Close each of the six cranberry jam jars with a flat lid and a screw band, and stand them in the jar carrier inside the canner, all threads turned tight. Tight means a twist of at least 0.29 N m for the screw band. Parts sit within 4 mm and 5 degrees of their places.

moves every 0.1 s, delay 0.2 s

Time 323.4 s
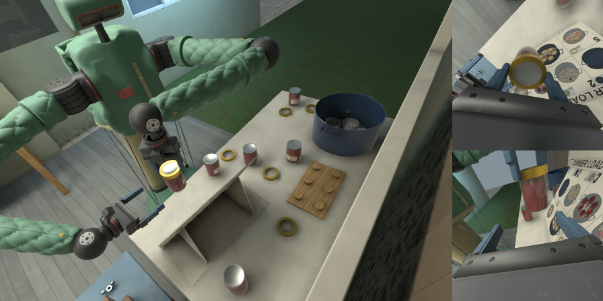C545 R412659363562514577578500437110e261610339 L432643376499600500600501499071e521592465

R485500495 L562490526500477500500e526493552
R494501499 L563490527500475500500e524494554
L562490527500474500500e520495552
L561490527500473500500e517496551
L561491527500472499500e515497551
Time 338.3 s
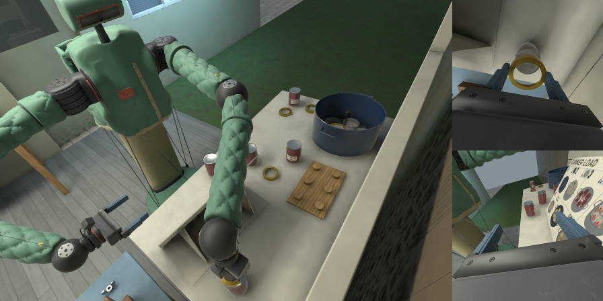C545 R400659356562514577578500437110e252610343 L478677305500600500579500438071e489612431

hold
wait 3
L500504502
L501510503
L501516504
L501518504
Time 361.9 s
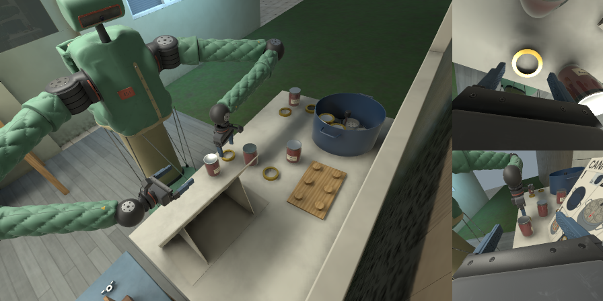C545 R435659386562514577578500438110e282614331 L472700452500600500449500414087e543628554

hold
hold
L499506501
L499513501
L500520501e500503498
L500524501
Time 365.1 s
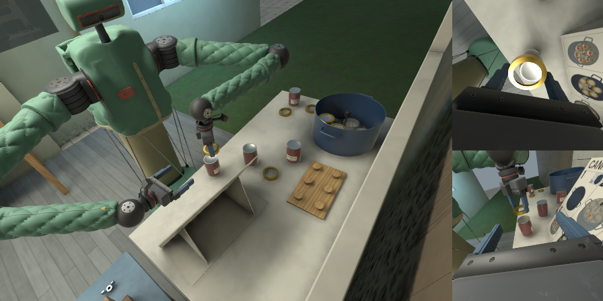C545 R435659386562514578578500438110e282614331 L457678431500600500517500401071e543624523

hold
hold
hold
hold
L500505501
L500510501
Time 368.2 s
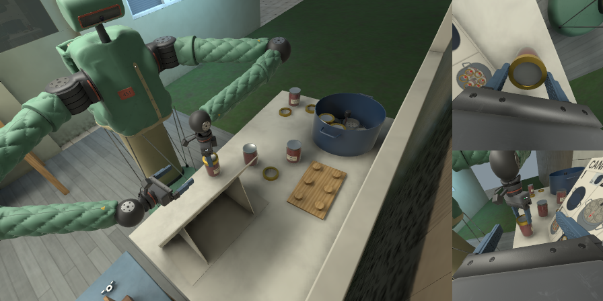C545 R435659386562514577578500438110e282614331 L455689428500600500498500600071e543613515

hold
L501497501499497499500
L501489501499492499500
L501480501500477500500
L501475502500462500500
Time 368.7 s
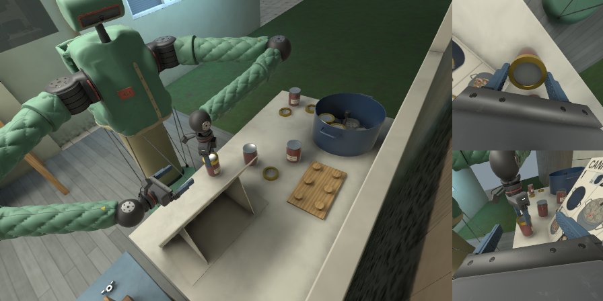C545 R435659386562514577578500438110e282614331 L455688428500600500511500599071e543611514

L503473502500451500500e502487506
R500501502 L504474503500447500500e502487507
R503501506 L505476502499445500500e502488509
R507500512 L506479503500444500500e502492509
R515501523 L506480503500444500500e502491508
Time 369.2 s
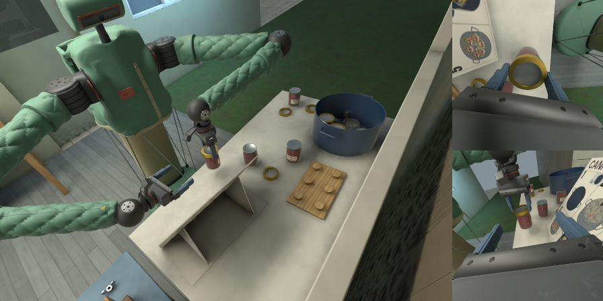C545 R435659387562514577578500438110e282614331 L457675428500600500438500578071e543607517

R521500534 L505480502500444500500e501490506
R527500543 L505481503500445500500e500489505
R531502549 L505482503500444500500e502490508
R533500550 L505481503499444500500e501489508
R532502550 L505482503500444500500e500488506
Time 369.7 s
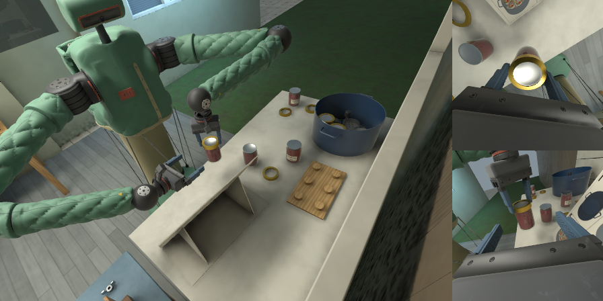C545 R445659403562514578578500438110e293616328 L460664430500600501401500486071e544603521

R533500548 L505479503500444500500e499486505
R531500542 L505479502500445499500e500485505
R527501536 L505478503500445500500e499485506
R522501527500501500482 L506478502499448500500e500485509
R515500519 L505478503499454500500e499486508
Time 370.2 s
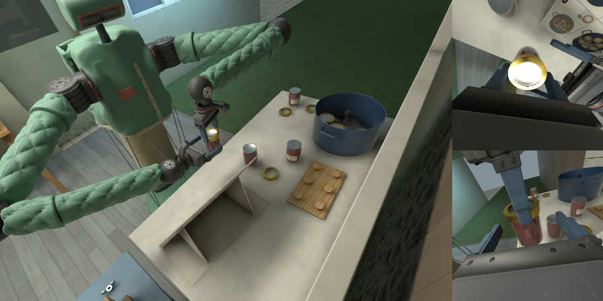C545 R462659428561514578578500438110e319621326 L463654431500600501461501408071e544596525

R509500512 L504480503500462500500e500486508
R503500505 L503484502500474500500
L502489501500484499500
L500495501500493499500
hold
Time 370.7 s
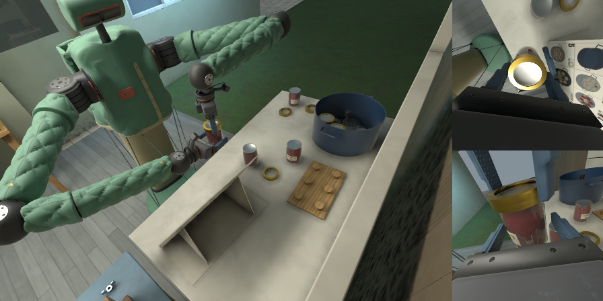C545 R468659435562514577578501437092e331624327 L465644432500600500529500404071e544590529

hold
R499501501500500499472 L500499500500500500500
hold
hold
hold
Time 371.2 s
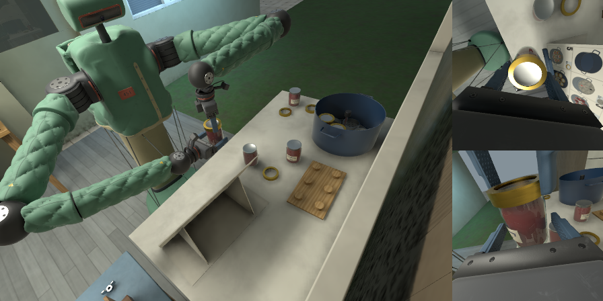C545 R468659435562514577578500437092e331625327 L466644432500600500532500405071e544589529

L499500501500504500500
L499500500499523500500
R499500501499499500495 L499500500499544500500e500504499
L499500500500555500500
R499500501500500500500 L499500501500555500500e500504498
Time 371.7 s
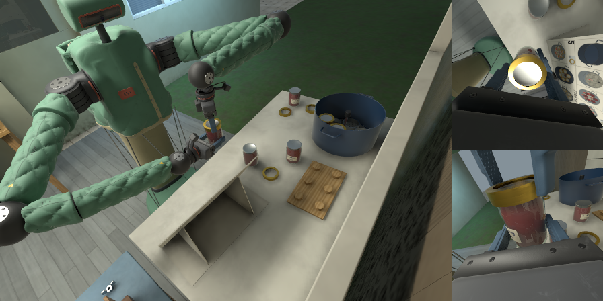C545 R468659435562514577578500437067e330625327 L466644432500600500510500400071e544590529

L499500501500555500500
L499500501500556500500
L499500501500558500500e500504498
L500500500500558500500
L500500500500557499500
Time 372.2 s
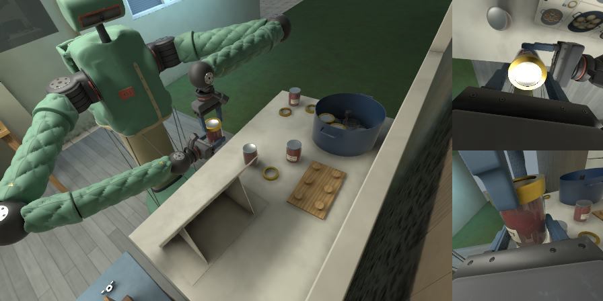C545 R468659435562514577578500437067e331624327 L466644432500600500420500440071e545594529

L499501501500556499500e499503496
L499500501500557499500
L500500501500557499500
L500500501500556499500e500502498
L500500501500556499500
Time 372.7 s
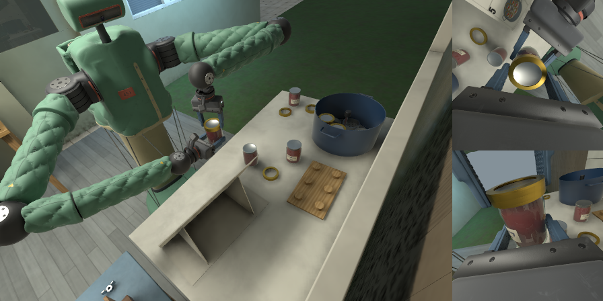C545 R468659435562514577578500437067e331625327 L466644432499600500405499530071e545597529

L500500500500556498500
L500501500500557498500e501503498
L500500500499557499500
L500500501499556499500
L500500500499556499500e500501499
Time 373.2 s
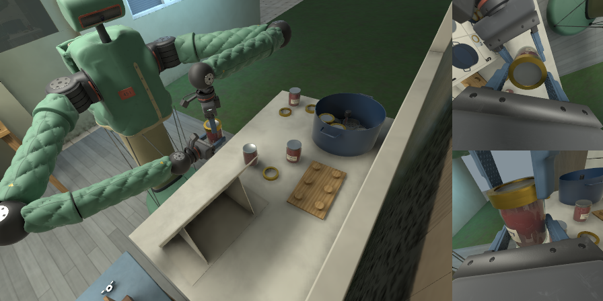C545 R468659435562514577578500437067e331624327 L466644432500600500489500599071e545600528

L500500500500556499500
L500500500500556499500
L500500500499556499500e500504499
L500500500499556499500
L499500500500553499500e500501497
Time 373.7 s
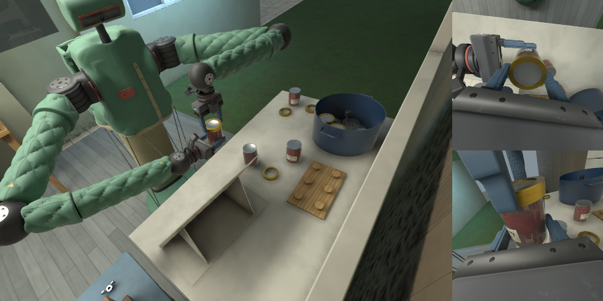C545 R468659435562514577578500437067e331625327 L466644432499600500580500560071e545603528

L498500501500535500500
L498500501500516500500
R499500501500497500506
R499500501500498500504
hold
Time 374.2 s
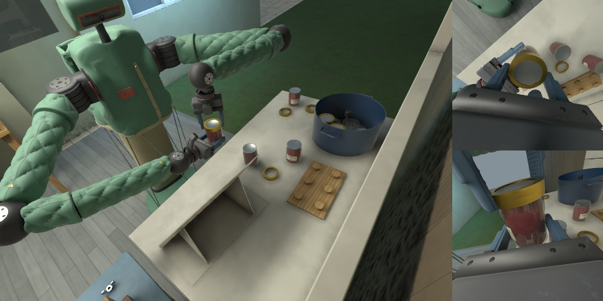C545 R468659435563514576577500436068e330625327 L466644432500600499600500504071e545604528

hold
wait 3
L499500500500508500500
L499500500500513500500
L499500501500510500500
R499500501 L499500501500506500500
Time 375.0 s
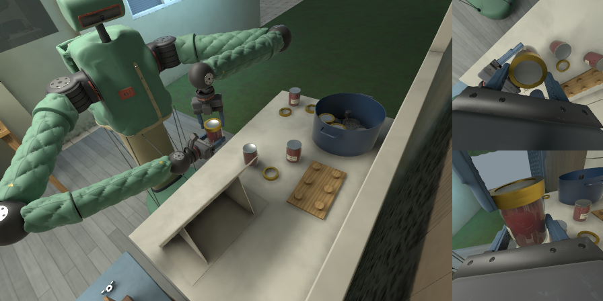C545 R468659435563514577577500437067e330624327 L466644432500600500600500501071e545604528

hold
hold
R499500501500497500540
R499500501500497500540
R498500501500497500540
R499501501500498500520
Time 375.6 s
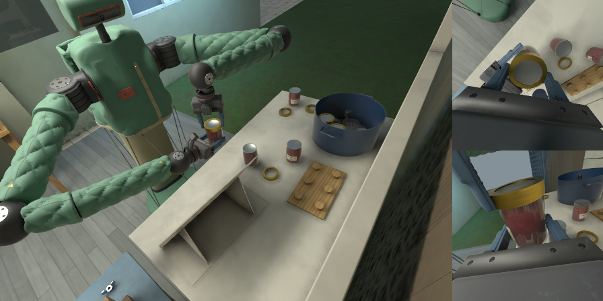C545 R468659435564514576577500436069e330625327 L466644432500600500600500493071e545605528

hold
hold
R498500500
R494500495
R488501487 L500499501
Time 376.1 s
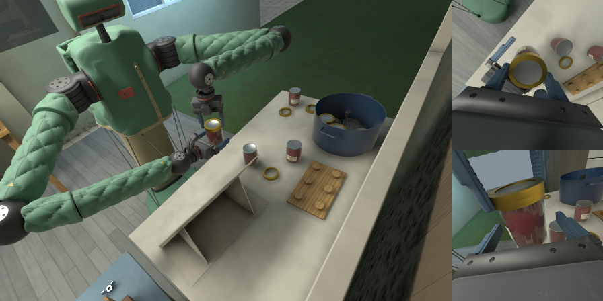C545 R468659435562514578578500438110e331624327 L466645432500600500600500491071e545605528

R477501476 L506499501500497500500
R468500468 L516499502500494500500
R464500469e451488500 L532500503500487500500
R465500477e457489502 L548500504500479500500
R474500488500500500500e469492502 L559500505500472500500
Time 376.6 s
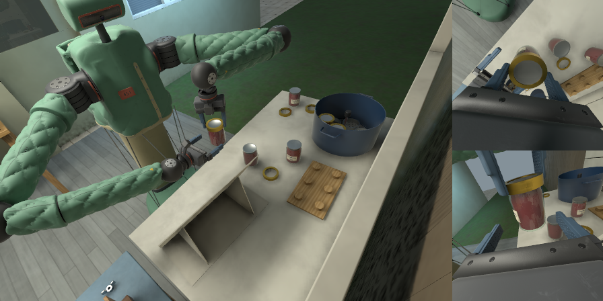C545 R460659425562514577578500438110e318622326 L469644432500600500600500495071e545605531

R483501494e482495502 L565500505500466500500e501497539
R491501498e492497501 L568500505500460499500e500496536
R497501500e499497500 L567499505500457499500e498497531
L566499506500454499500e498499525
L565499505500452500500e498497520
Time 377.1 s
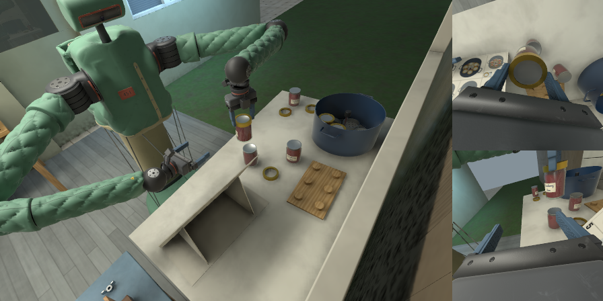C545 R448659418562514577578500437110e303619327 L500645435500600500588500548071e545605551

L566499505500450500500
L568499505500448499500
L567500505500448499500
L566499505500447499500e500499502
Re501497499 L566499505500447499500e500496499
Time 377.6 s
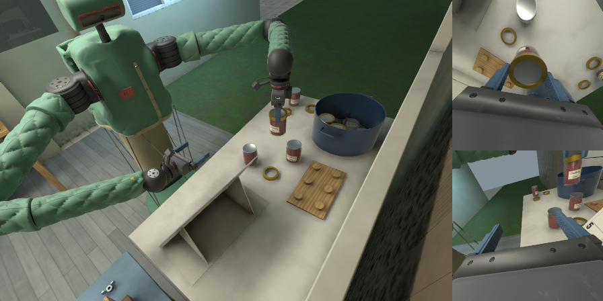C545 R448659418562514577578500438110e303619327 L536645439500600500517500599071e544605563

L567499504500448499500e501497494
L566499504500450500500e501498491
L566498504500451500500e502498486
L566499504500454499500e502499483
L566499504500457499500e502497479
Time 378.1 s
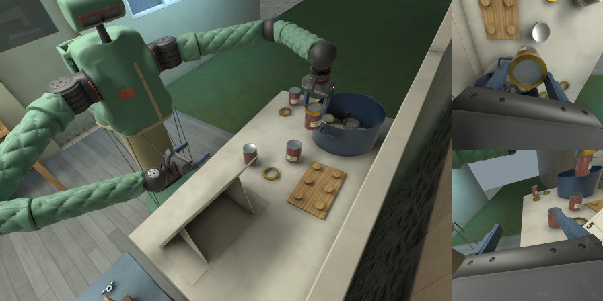C545 R448659418562514577578500438110e303619327 L572646442500600501429499570071e544605564

L565499503500461499500e502497475
L562499503500466499500e502499471
L554498503500473499500e502496469
L543498502500480499500
L528497501500488499500
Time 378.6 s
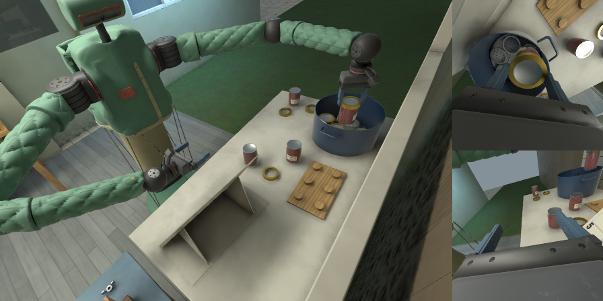C545 R448659418562514577578500438110e303618327 L604646446500600501400499508071e545604554

L517497500500493499500
L506498499
hold
hold
hold
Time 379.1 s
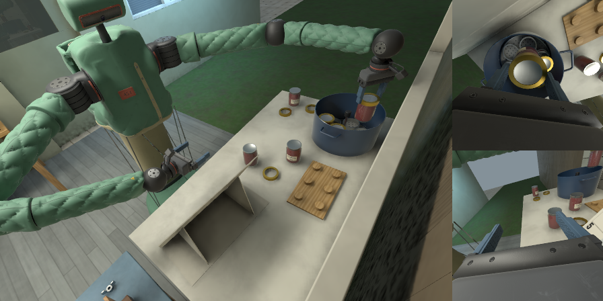C545 R448659418562514577578500438110e303619327 L623646447500600501402500481071e545604547

hold
hold
R498500500 L498497500
R498500499 L497497499
hold
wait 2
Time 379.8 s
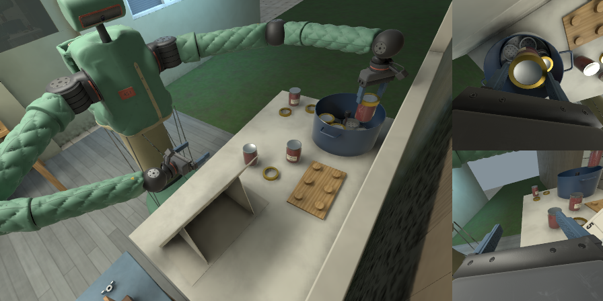C545 R448659418562514577578500438110e303618327 L622646447500600501402500481071e545604547

L498504500
L498513501499500500500
L498527502
L499538502499499501500e500512498
L499545501
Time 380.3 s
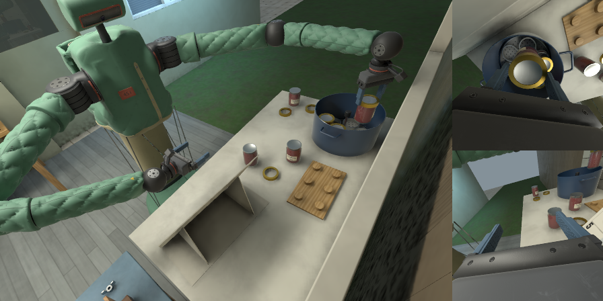C545 R448659417562514577578500438110e303618327 L622649447500600500402500481071e545605547

L498548501
L498542501
L498534501
L498524501
L498513500
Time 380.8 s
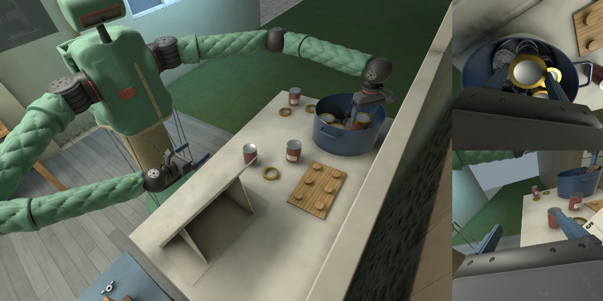C545 R448659417562514577578500438110e303619327 L622670447499600499402499481071e545614548

L499505500e500498494
L499500500499500500500
hold
hold
hold
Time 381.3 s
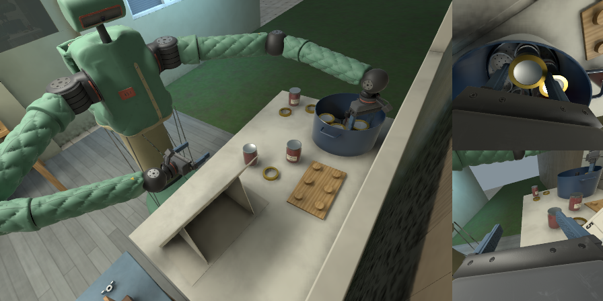C545 R448659417562514577578500438110e303619327 L622680447499600499402499481071e545616548

L498500500
L498501499501500500500
L499504499
L499507500
L499510501
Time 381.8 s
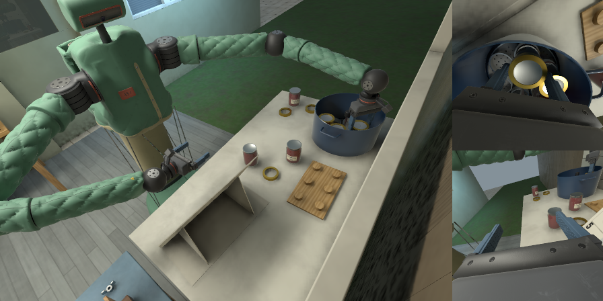C545 R448659418562514577578500438110e303619327 L622681447499600499402499480071e545616547

L499511501
L499509500
L498507500
hold
hold
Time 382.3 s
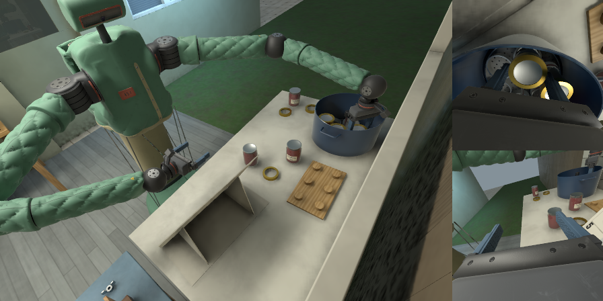C545 R448659417562514577578500438110e303619327 L622687447499600500402499480071e545619546

L499501500
hold
L499498500
hold
hold
hold
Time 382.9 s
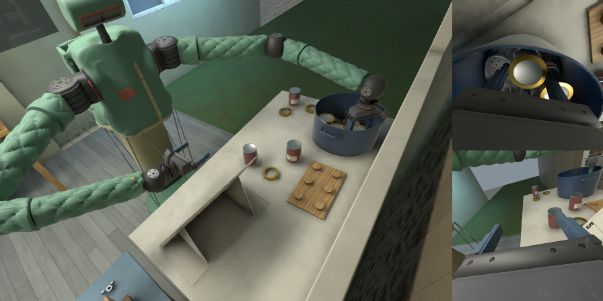C545 R448659417562514577578500438110e303619327 L622687447499600499402499480071e545619546

L498500500500500500510
L498500500500500500507
hold
hold
hold
L499495501
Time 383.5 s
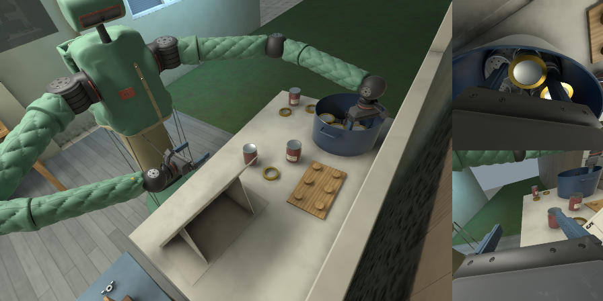C545 R448659417562514577578500438110e303619327 L622687447499600499402499480078e545619546

L499488501500500500509
L499474500
L498461500
L495458499500499499500
L490462498500497499500e501484501
L477476494500494500500e500489504
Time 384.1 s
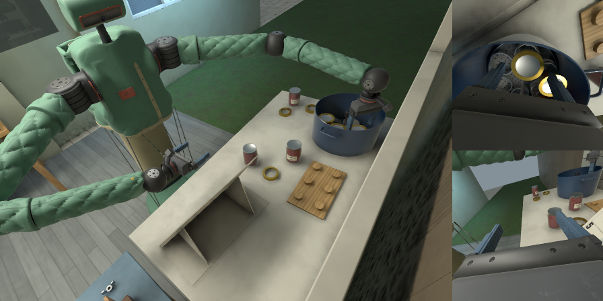C545 R448659417562514577578500438110e303619327 L622677447499600499402499481087e545616547

L462487490500491501500e500494507
L448497487500487500500e500498510
L442500486500483500500e500500509
L436499483500480500500e500499505
L437499483500479501500
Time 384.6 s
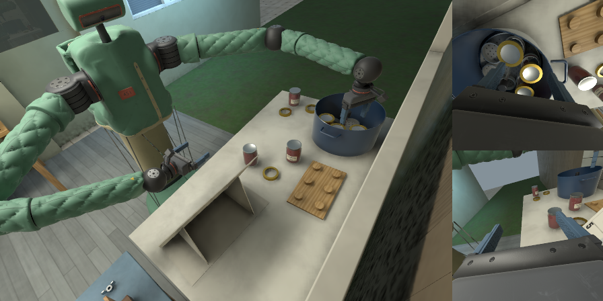C545 R448659418562514577578500438110e303619327 L610666444499600499405499470087e545612553

L437503483500477501500
L438507484500476501500
L437513484500476501500e500506493
L439517485500476501500e500506490
L439520484500476501500e501505484
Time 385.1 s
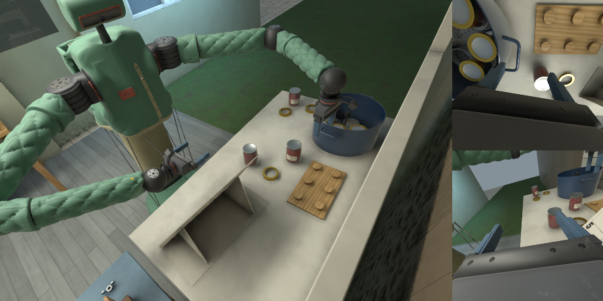C545 R448659417562514577578500438110e303619327 L575667433500600499426500433087e545613556

L439523484501476500500
L440523484500477500500
L443522485500479501500
L447530487500481501500
L452536488500483500500
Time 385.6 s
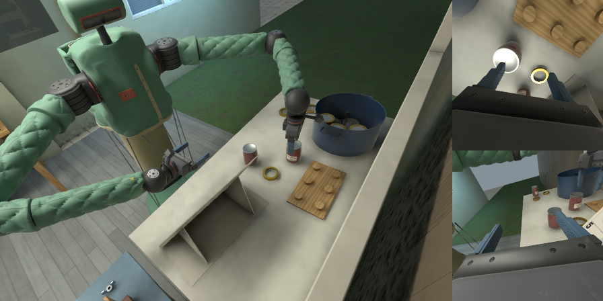C545 R448659417562514577578500438110e303619327 L543677423501600500462500408087e545617549

L465537492500487500500e497516481
R499501501 L477536495500491501500e497514486
L488527498499494501500e498509492
L495519500
L498508500
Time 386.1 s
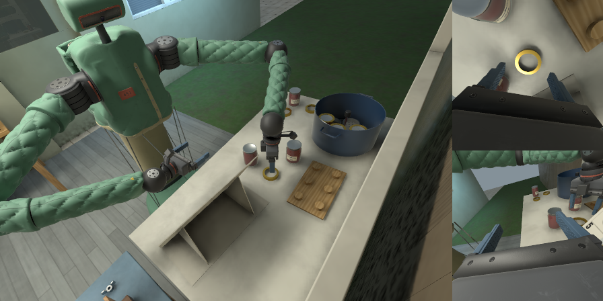C545 R448659417562514577578500438110e303618327 L522695417500600501489501401087e544626540

L499503500500500500500
hold
hold
L500500501
hold
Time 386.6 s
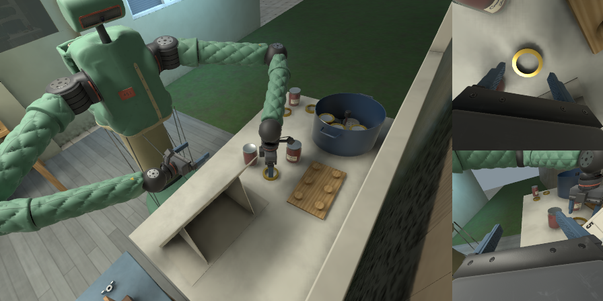C545 R448659417562514577578500438110e303619327 L521700417499600500491500400087e544628539

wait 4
L500501501
hold
L500501501
hold
hold
L499506501
L499512501500500499500
L500520501
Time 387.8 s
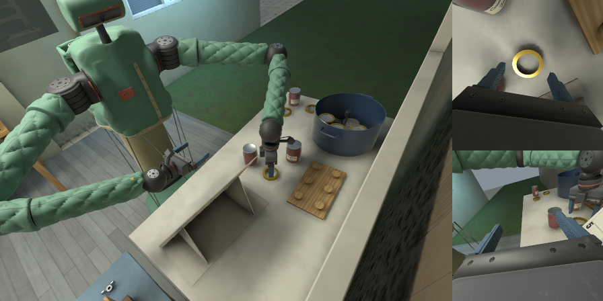C545 R448659417562514577578500438110e303619327 L521700417499600500491500400087e544628539

L500523500
L499520500
L499513500
L500506501
L500502501
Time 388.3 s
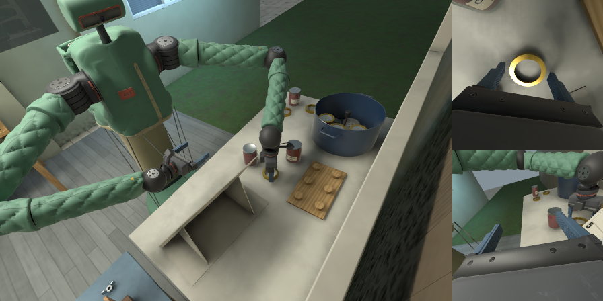C545 R448659417562514577578500438110e303619327 L521709417500600500491500400087e543633539

hold
L499500500500500500474
hold
hold
hold
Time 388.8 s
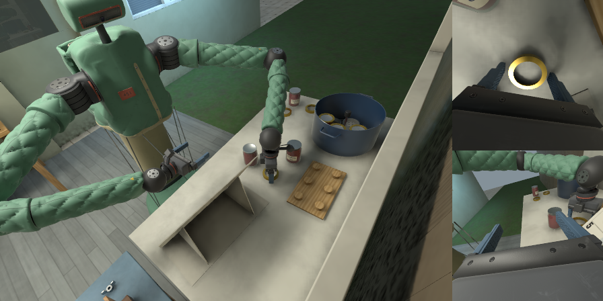C545 R448659417562514577578500438110e303619327 L521711417500600500491500400084e543633538

hold
hold
L499493501500499500500
L498482502500497500500
L496466505500490500500e503484504
L492453509500483500500e504479508
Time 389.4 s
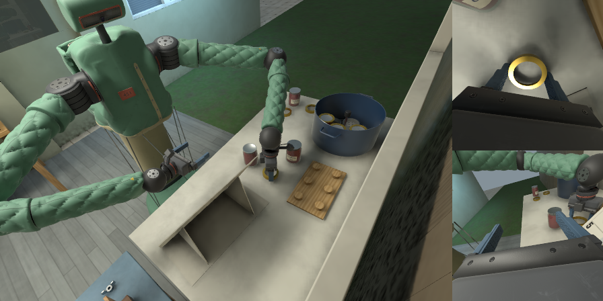C545 R448659417562514577578500438110e303619327 L521710417500600500492500400071e543633539

L487446514500476500500e504477512
L483447519500472500500
L477459524500473500500
L472474531501475500500
L470486533501479500500
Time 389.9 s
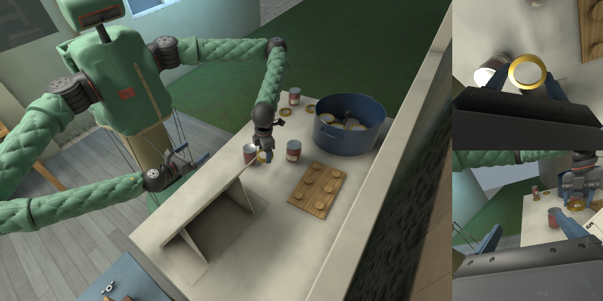C545 R448659417562514577578500438110e303619327 L516686422500600500526500403071e544623545

L472493531500484500500
L479497523500489501500e500495514
L487499514500495501500
L493500507501498500500
hold
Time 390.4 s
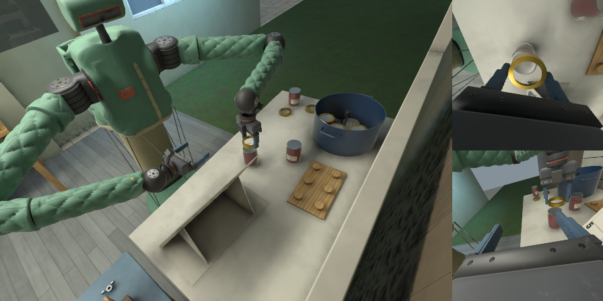C545 R448659417562514577578500438110e303619327 L501677438500600500558500419071e544621555

hold
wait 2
L499504500
L500509500499500501500
L500516501
L500519501
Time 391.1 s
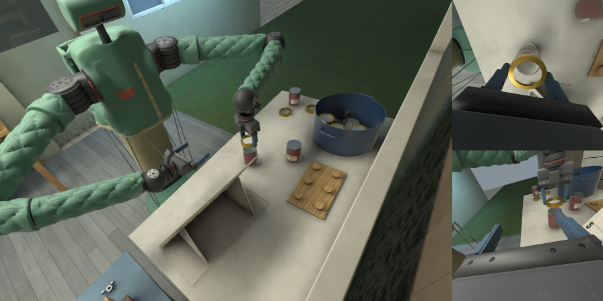C545 R448659417562514577578500438110e303619327 L500678439501600501559500419071e544621556

L499516501
L499511500
L499509501
L499509501500504500500
L499508501500523500500
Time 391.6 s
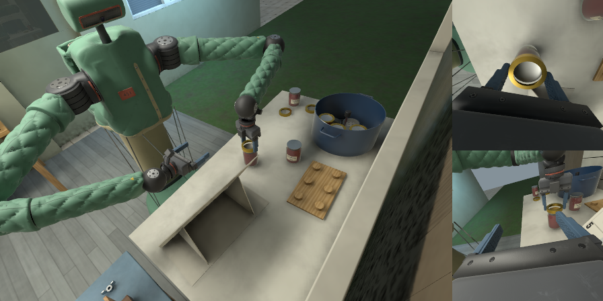C545 R448659417562514577578500438110e303619327 L500685439500600500559500419071e544624556

L499505500500543500500e501495497
L499504501499554500500e501492499
L499504501499556500500e501493499
L499504501500558500500
L499504501500556500500
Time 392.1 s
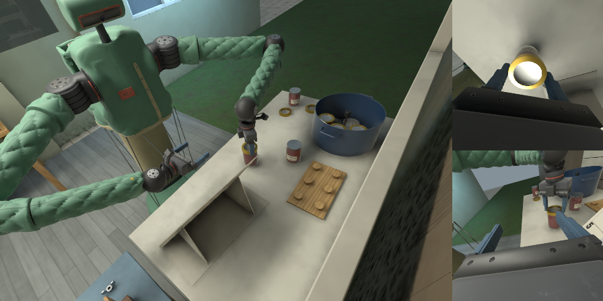C545 R448659417562514577578500438110e303619327 L500688439500600500511500401071e544623556

L499504501500557500500
L500504501500556500500e501494498
L500504501500558500500e501493498
L499504501500556500500e501494498
L499504501500556500500e501495498
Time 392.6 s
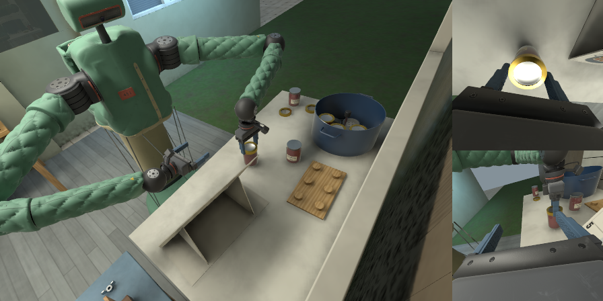C545 R448659417562514577578500438110e303619327 L500688439500600500419500442071e544621556

L500504501500556500500e501495499
L500504501500556500500e501495499
L500504501500558500500e500497497
L500504501500557500500e500497497
L500504501500557500500e500496497
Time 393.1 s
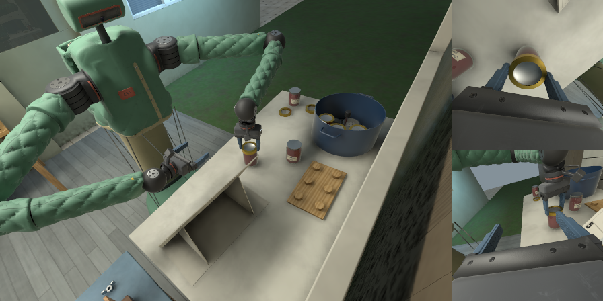C545 R448659417562514577578500438110e303619327 L500688439500600500404500530071e544619555

L500504501500550500500e500495496
L500504501500530500500
hold
hold
L500497501500498500500
